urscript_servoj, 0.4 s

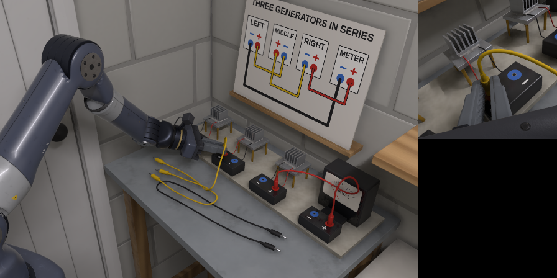R joints 13 62 77 -108 47 -42, 652 -291 64, 45 -81 -37, -88 -48 -1, 11. Torso joints 527. Camera -298 -570 760, 79 26 -56, 32 -95 0
servoj([0.2210, 1.0767, 1.3501, -1.8779, 0.8176, -0.7316])
rq_move(230)
set_torso([0.527])

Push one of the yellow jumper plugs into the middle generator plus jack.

servoj([0.2231, 1.0985, 1.3432, -1.8805, 0.8094, -0.7218])
rq_move(255)
